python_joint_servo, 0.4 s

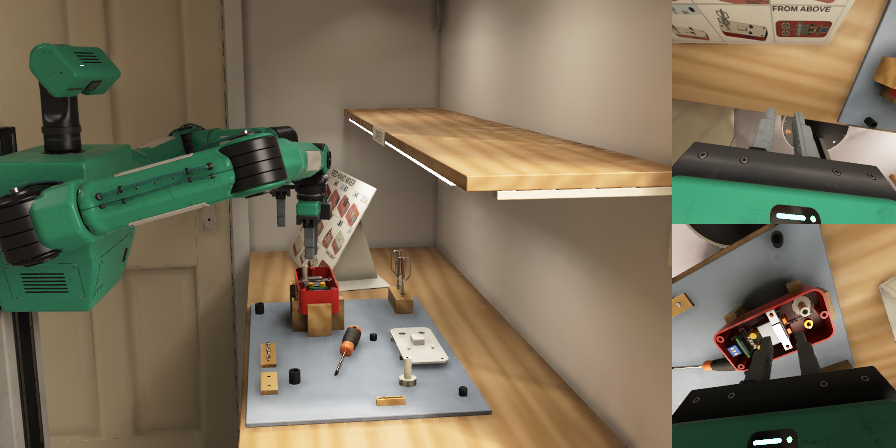R joints 105 1 -99 83 -73 83 -93, 546 125 165, -1 2 -100, 14 99 1, 29. L joints 115 76 -105 120 -80 95 -132, 462 398 178, -1 0 -100, 9 -100 0, 22. Torso joints 607. Base. Camera 595 -1499 577, 0 98 -21, 100 -1 -1
right.servo_j([1.840, 0.024, -1.728, 1.444, -1.271, 1.445, -1.617])
right.gripper.move(0.029)
left.servo_j([2.014, 1.324, -1.837, 2.086, -1.396, 1.666, -2.298])
left.gripper.move(0.022)
torso.move(0.607)
base.move(0.000, 0.000, 0.000)

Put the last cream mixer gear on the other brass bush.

right.servo_j([1.839, 0.208, -1.759, 1.492, -1.287, 1.453, -1.753])
left.servo_j([2.014, 1.325, -1.838, 2.086, -1.397, 1.666, -2.299])
